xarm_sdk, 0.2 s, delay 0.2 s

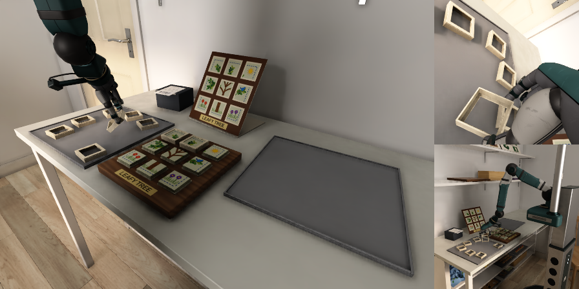R 465 296 81, 19 -14 -97, 59 81 0, 36, tips 15 12 125, 15 83 125, 7 43 68. Camera 172 -353 351, 66 57 -50, 66 -75 2
arm.set_servo_cartesian([465.2, 296.0, 80.7, -179.9, 13.8, 143.6])
arm.set_gripper_position(322)
arm.move_thumb(15.4, 11.9, 124.6)
arm.move_index(15.0, 83.1, 125.2)
arm.move_middle(6.6, 43.4, 68.2)

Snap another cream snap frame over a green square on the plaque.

arm.set_servo_cartesian([471.8, 329.8, 79.8, -180.1, 32.6, 165.7])
arm.set_gripper_position(190)
arm.move_thumb(15.6, 16.8, 124.4)
arm.move_index(15.2, 79.2, 125.1)
arm.move_middle(6.6, 43.4, 68.4)
